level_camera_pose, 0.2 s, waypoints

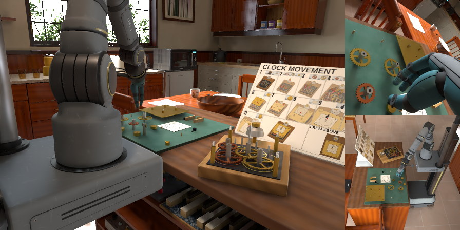R -125 206 923, 0 100 4, 12 -4 99, 15, tips 13 25 105, 20 53 106, 5 53 105. Base. Camera 323, 0 26 97, 100 -1 0
R469551481500600504512496599015t500500500i500500500m500500500 B500500500

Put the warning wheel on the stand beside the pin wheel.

R464559483501600504510496599015m500499500
